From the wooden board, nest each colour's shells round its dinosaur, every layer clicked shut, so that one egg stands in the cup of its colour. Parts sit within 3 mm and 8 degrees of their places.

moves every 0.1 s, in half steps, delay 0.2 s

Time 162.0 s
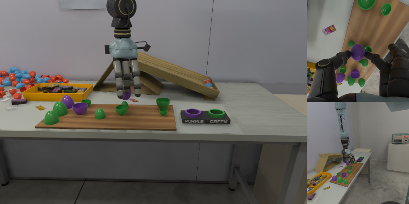C521 R472559455500600501532501405038t500468675i530595676m500529678r470595676e453377434

R368500468499418501500
R381502473499428501500
R403500477499442501500
R437500487499462501500
R469500493500480500500
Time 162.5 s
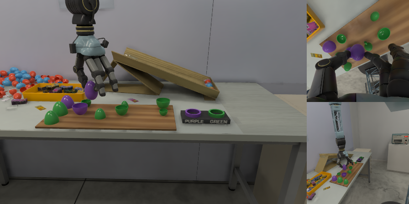C521 R442557448500600500584500446038t500467676i530595676m500529678r470595676e438373435

R490500498501492501500
hold
hold
R499500499
hold
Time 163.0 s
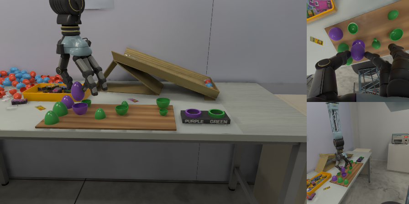C521 R433557446500600500593500463038t500467676i530595676m500529678r470595676e433373436

hold
hold
R501512499
R500524497499498499500
R502540496
R500548497
